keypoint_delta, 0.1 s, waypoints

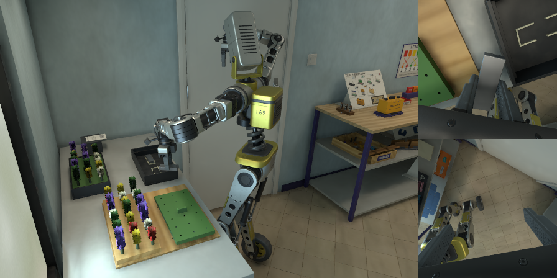R 115 364 1923, 0 100 0, 45 0 89, 110. L -190 727 1302, 5 100 3, 17 -3 98, 30. Base. Camera 839, 0 41 91, 100 0 0

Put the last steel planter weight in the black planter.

R500500500 L466499544515500485496501513 B500500500
